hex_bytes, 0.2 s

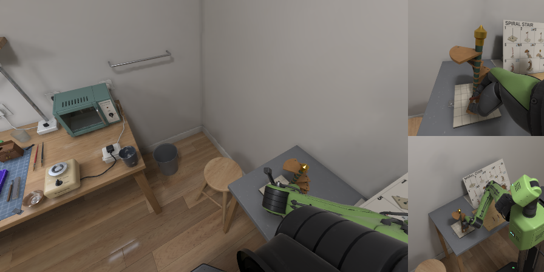R 303 628 308, -3 88 47, 100 1 4, 7, tips 15 31 124, 15 63 126, 7 43 74, -10 41 65. Base. Head -29 46. Camera 727, 0 72 70, 100 0 0

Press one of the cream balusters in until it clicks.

8057FE8068037F07E2E7F8007DB8008018267FA800800800800800800800800800800800
